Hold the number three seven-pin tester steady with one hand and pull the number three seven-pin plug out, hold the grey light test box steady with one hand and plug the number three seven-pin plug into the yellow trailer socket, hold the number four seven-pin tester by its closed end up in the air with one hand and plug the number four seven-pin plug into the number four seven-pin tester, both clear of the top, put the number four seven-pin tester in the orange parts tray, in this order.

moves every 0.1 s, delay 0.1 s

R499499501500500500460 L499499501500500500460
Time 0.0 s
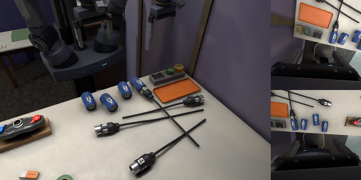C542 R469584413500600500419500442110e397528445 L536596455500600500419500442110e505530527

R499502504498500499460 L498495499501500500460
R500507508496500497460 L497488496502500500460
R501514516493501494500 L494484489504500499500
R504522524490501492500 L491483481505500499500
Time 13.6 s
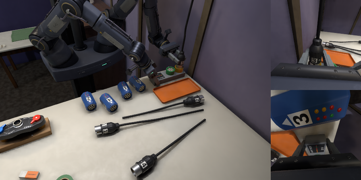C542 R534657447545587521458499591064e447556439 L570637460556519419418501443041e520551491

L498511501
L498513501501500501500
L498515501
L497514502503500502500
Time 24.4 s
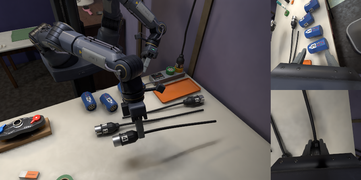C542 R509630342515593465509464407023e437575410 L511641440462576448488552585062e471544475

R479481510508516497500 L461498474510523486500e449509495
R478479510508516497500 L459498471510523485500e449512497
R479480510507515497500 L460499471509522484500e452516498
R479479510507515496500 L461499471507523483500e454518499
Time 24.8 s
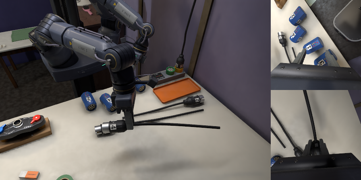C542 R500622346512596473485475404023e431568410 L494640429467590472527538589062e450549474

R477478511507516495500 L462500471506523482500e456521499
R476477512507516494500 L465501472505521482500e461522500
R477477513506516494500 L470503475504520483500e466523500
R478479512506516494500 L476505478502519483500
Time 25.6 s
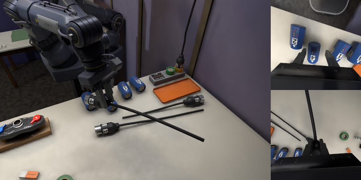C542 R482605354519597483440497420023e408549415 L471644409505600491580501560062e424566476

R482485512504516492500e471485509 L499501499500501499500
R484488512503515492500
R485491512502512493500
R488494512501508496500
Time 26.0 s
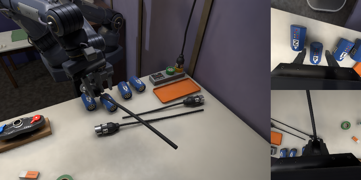C542 R474600359526595482424509436023e397542420 L470645408506599492581500558062e423566475

R490496510501505498500
R495498507
hold
R500499502500500500500
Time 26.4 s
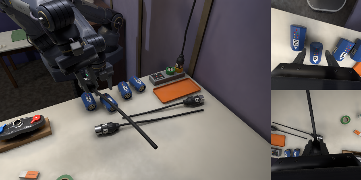C542 R471599362528594482420512441023e393540422 L470645408506599491581500558062e423566475

hold
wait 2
R501498501 L501499502
R502498501 L502499503
R502498502
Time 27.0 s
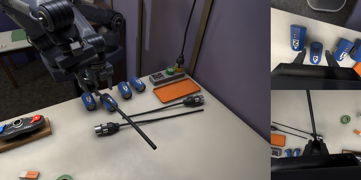C542 R471599362528594482420512441023e394540422 L471645408506599492581500558062e423566475

hold
hold
hold
L501506499
L502513498
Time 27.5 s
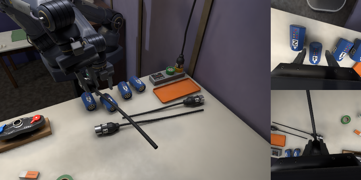C542 R471599363528594482420512441023e394540422 L471645408506599491581500558062e423566475

L503522497
L504526497499500500500
L503526498
L502520499
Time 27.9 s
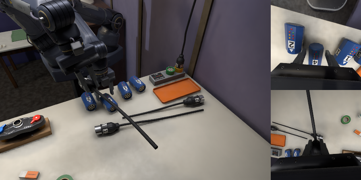C542 R471599362528594482420512441023e394540422 L472654406506599491581500558062e424571471

L501514500
L500508500
hold
hold
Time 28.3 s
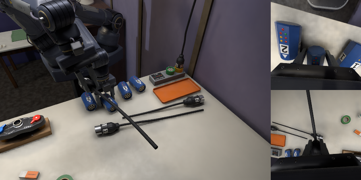C542 R471599362528594482420512441023e394540422 L472660406506599491581500558062e425573470

L501499501500500500460
L501499501500500500460
L500499501500500500460
hold
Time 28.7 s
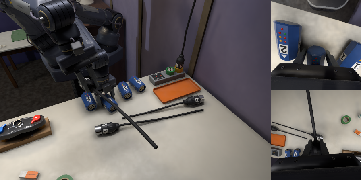C542 R471599362528594482420512441023e394540422 L472660406506599491581500558051e425573470

L500499502500500500490
L500499502500500500490
L500499501500500500490
L500499501
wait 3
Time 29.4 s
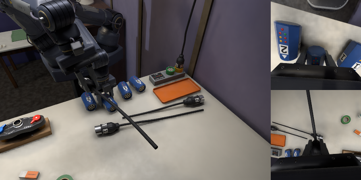C542 R471599362528594482420512441023e394540422 L472660406506599491581500558050e425573470

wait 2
L501494501
L501487501
R500499502500502499500 L500477501499501500500
R501499502501503499500 L500470502499503499500e499488508
R502499504503506498500 L503473504499507499500e499489508
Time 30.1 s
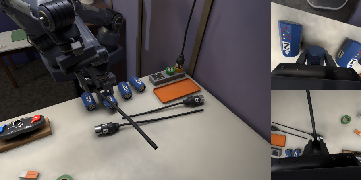C542 R471599363528594482419513442023e394540422 L472654406506599491582500557050e425569472

R504500505504510496500 L506478505498511499500
R505501508505513494500 L511483509498514499500
R507502510506515493500 L515483511497516498500
R509503513506515493500 L518483515497517498500
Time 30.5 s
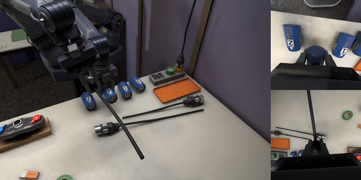C542 R473600364532593483413522456023e393539423 L476645408506599487590500543050e427562476

R512505515505515493500 L521482517497517498500
R513505517505515493500 L524480519497517499500
R513505519504515492500 L526480521497517499500
R513505520504515492500 L527480522496517499500
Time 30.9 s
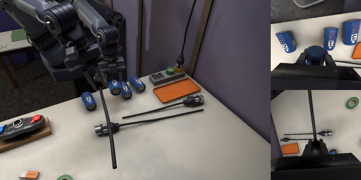C542 R478602370538591483408534479023e393537426 L485637415504598481598500519050e434551481

R513505520503513493500 L526481521496516499500
R513505519502513493500 L527480520497516499500
R513505520502514492500 L526480520497517500500
R513505521502513492500 L523483518497517500500e527481512
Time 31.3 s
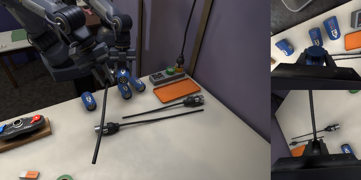C542 R484605378543587478410544499023e393534430 L496629423500597476600499495050e445541487

R513505521501513492500 L520484515497516500500e525484511
R512504522500512493500 L516486511497515500500e523488510
R511504523500511494500 L513487508497515501500e523490509
R508504519500507496500 L508491504498511501500
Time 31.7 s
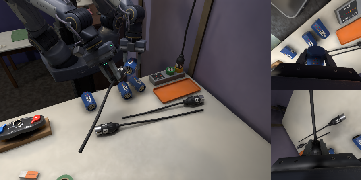C542 R490608388548582469418555517023e395532436 L505623429492596472595499469050e455535492

R505502513500504498500 L504494501498506500500
R502501507 L501497500499503500500
L500498501
hold
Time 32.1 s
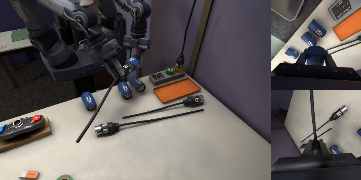C542 R492609391548581468420556520023e396531438 L506621429490595472593499463050e458534492

hold
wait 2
R499499500 L499499501
hold
hold
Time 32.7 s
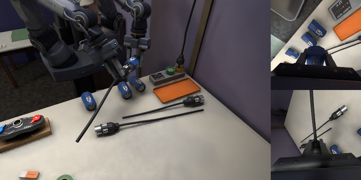C542 R491609391548581468420556520023e396531438 L506621429490595472593499463050e458534492

hold
R500498502
R500498503
R501498504
R501499504
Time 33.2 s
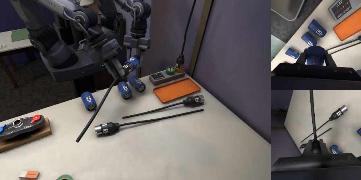C542 R492609391549581468420556520023e396531438 L506621429490595472593499463050e458534492

R501500506
R502501508
R503501510 L499499501
R504501511
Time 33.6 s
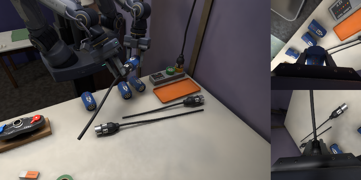C542 R493609394549581468420556520023e397530439 L506621429490595472593499463050e457534492

R504501513 L499499500
R505502516501499500500 L498498497
R507502519502497500500 L495496494498501500500
R508502520502496499500 L493494491497501500500
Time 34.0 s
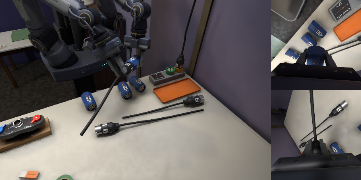C542 R494610397548581467419556520023e398530440 L506622429490596472593499463050e457534492

R509502523503496499500 L492493488496502500500
R510502525503495499500 L490492485
R510503524 L491494485
R509503521503496499500
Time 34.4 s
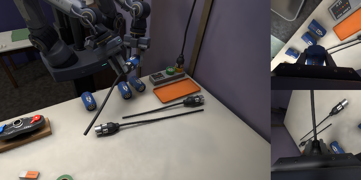C542 R495610399548581466419555519023e399530441 L506621428491595471593498464050e457534493

R508503520503497499500 L493496488498502501500
R507503518 L493496489
R504501511503497498500 L495498493498501501500
R501499503 L497499497499501501500
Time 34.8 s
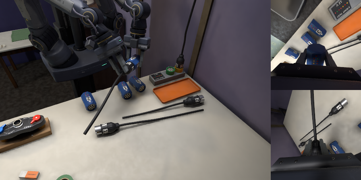C542 R495610399547581466419555520023e399529442 L506621428491595472593498464051e457534492

R499498498503498499500 L499500501
R497497493501500499500 L501501505500500501500
R496497493 L502501506
R496497493
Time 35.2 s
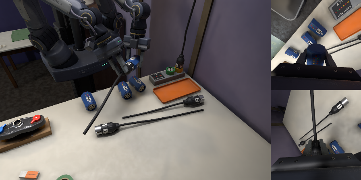C542 R495610398548582469419555520023e398530440 L506621428490595471593498464050e457534492

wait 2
L502501507
R497498494 L502501506
R498498496 L501500505
R498498497499501499521 L501500504
hold
L500499504500500500500
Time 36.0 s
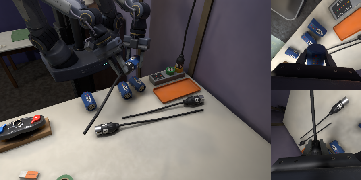C542 R495610399549582469419556520023e398530440 L506621428490595471593498463050e457534492

hold
L500498501
hold
hold
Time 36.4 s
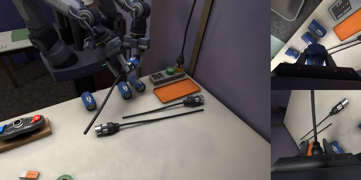C542 R494610397549581468420556520044e398530440 L506622428490595472593499463050e457534492

hold
hold
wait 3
R497495503500500500513
R494489505
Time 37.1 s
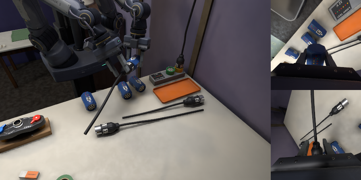C542 R494610398549581468420556520044e398530441 L506622428490595472593499463050e457534492

R488479509 L500499501500502500500
R483471512 L502499502501504500500
R481469513 L509500502502507499500
R484474511 L517502503503511499500
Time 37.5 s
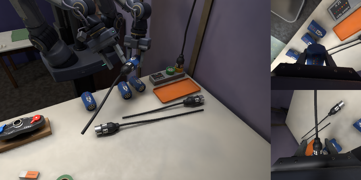C542 R488599402549581468420556520057e388528445 L507622429490596474591499458050e459534491

R490484507 L527505503504514498500
R496492503 L536506504504515498500
R499497501 L542507504503514498500
L546508505503513497500
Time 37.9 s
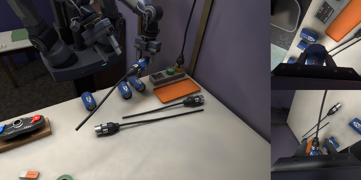C542 R485595403549581468420556520057e385527447 L522625430488598483580500440050e471537484

L549509505503513497500
L550510505503513497500e535520480
L548511504502513497500
L546512504502513497500
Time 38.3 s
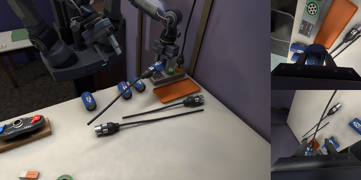C542 R485595403549581468420556520057e385527447 L545630431490599491565500424050e485545476

L545513504503513496500
L543516504503513496500
L539519503502513496500
L535520503502513496500e524526488
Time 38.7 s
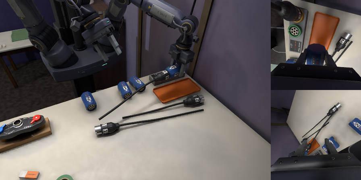C542 R485595403549581468420556520057e384527447 L563638432495600497549500413050e499555471

L523516502501509497500e513522489
L511511502500505498500e506514492
L504505502
hold
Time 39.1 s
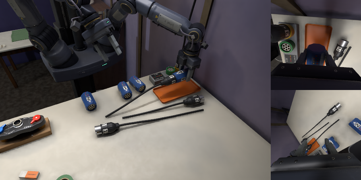C542 R485595403549581468420556520057e384527447 L568642432497600498543500410050e502561467

hold
L499498500500500501500
hold
hold
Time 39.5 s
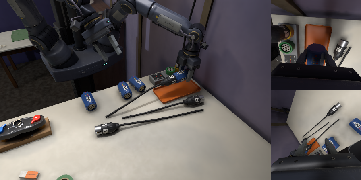C542 R485595403549581468420556520057e384527447 L568642432497600499543500410050e503562467

hold
hold
hold
L498498500
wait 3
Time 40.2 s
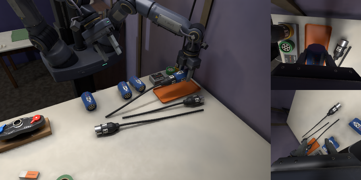C542 R485595403549581468420556520057e384527447 L568642432497600499543500410050e502561467

L500505500
L501513500500501501500
L501522500
L501526500499501501500
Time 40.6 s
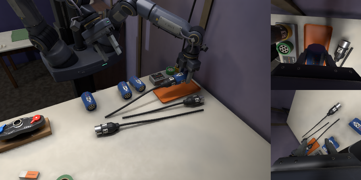C542 R485595403549581468420556520057e384527447 L568648432497600499542501409050e504564466

L500525500
L500518500
L499512501
L499506501
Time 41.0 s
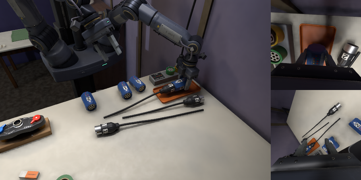C542 R485595403549581468420556520057e384527447 L569657432496600499541500409050e505568464

hold
hold
L500498501500501500500
hold
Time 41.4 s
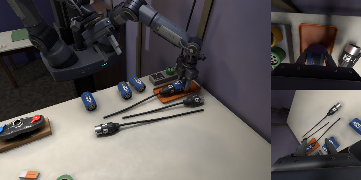C542 R485595403549581468420556520057e384527447 L569657432496600499541500409050e506568464

L499498501500500500500
L499499501500500500516
L499499500
L499499500500500500500
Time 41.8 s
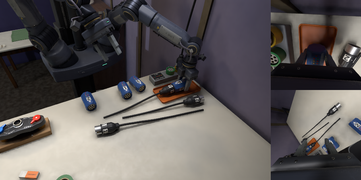C542 R485595403549581468420556520057e384527447 L569658432497600499541501409051e505568464

hold
hold
hold
L500498501
L500493501
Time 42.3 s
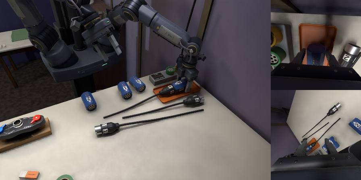C542 R485595403549581468420556520057e385527447 L569657432496600499541501409066e505568464

L500484501
L500471501
L501460501
L500453501
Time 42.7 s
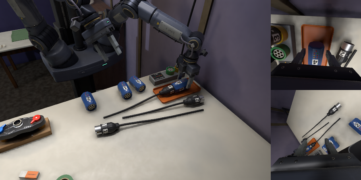C542 R485595403549581468420556520057e385527447 L569647432497600499541500409066e504564467

L500453501
L500462501
L500474501
L499488501
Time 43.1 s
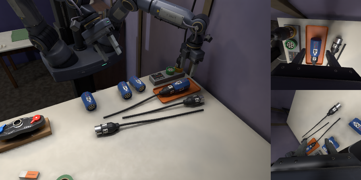C542 R485595403549581468420556520057e385527447 L569630432497600499541500409066e503559470

hold
hold
hold
hold
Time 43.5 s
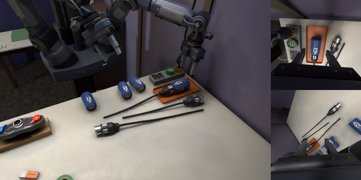C542 R485595403549581468420556520057e385527447 L569630432497600499541501409066e503558470

hold
hold
hold
hold
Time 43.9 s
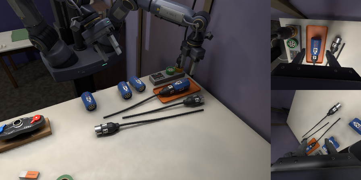C542 R485595403549581468420556520057e385527447 L569630432496600499541501409066e504558470

hold
hold
hold
hold
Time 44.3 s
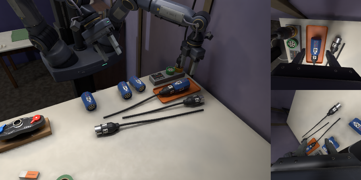C542 R485595403549581468420556520057e385527447 L569630432496600499541501409066e504558470

done
